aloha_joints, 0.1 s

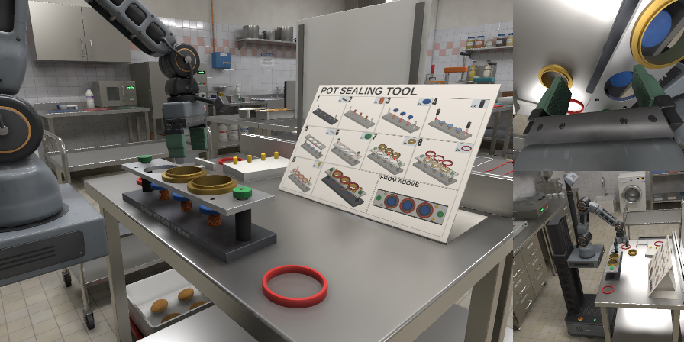R joints 6 3 129 -5 47 53, 390 -44 131, 3 -6 -100, -82 -57 1, 94. Torso joints 519. Base. Camera 24 -754 273, 60 76 -24, 78 -62 -1
[0.100, 0.045, 2.248, -0.081, 0.817, 0.917, 1.00, 0.519, 0.000, 0.000, 0.000]

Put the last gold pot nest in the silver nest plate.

[-0.026, 0.152, 2.146, -0.048, 0.826, 0.977, 1.00, 0.519, 0.000, 0.000, 0.000]
